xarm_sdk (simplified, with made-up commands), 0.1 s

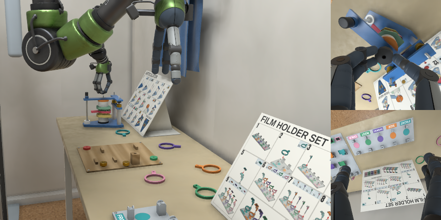R 301 -469 401, 0 1 -100, 14 99 1, 126, tips 0 -75 146, 12 74 147, -12 74 147. L 374 641 179, -4 -3 -100, 78 62 -5, 24, tips 0 19 144, 12 -22 146, -12 -22 146. Base. Camera 47 -1145 481, 34 91 -22, 94 -34 3
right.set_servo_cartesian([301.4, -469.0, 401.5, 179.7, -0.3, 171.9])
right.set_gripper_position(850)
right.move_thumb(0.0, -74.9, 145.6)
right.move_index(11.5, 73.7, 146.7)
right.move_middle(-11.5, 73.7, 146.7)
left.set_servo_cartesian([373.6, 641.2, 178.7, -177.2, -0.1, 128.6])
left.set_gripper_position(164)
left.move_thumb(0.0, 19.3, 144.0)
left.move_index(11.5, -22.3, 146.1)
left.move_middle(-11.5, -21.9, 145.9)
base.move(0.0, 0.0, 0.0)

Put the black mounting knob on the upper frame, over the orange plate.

right.set_servo_cartesian([301.3, -469.2, 401.5, 179.7, -0.3, 171.9])
right.move_thumb(0.0, -74.8, 145.6)
right.move_index(11.5, 73.6, 146.8)
right.move_middle(-11.5, 73.6, 146.8)
left.set_servo_cartesian([374.9, 640.4, 175.8, -177.2, -0.1, 128.6])
left.set_gripper_position(67)
left.move_thumb(0.0, -0.4, 136.3)
left.move_index(11.5, -3.6, 139.3)
left.move_middle(-11.5, -4.1, 139.9)
base.move(-0.1, 0.0, 0.0)
